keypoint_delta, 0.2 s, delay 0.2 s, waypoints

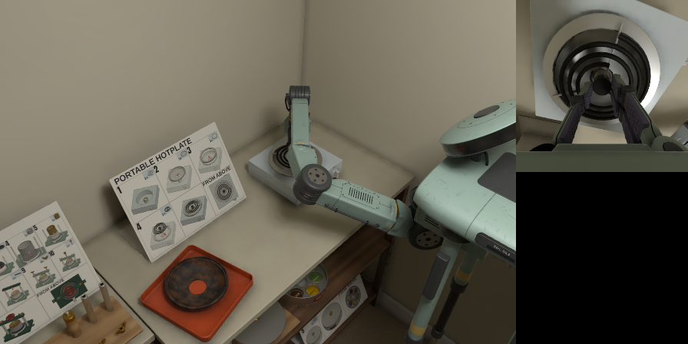R 133 1151 1421, 0 100 0, 88 0 -48, 31. Camera 1256, 0 66 75, 100 1 0

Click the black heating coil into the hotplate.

R499498500493500505511500495
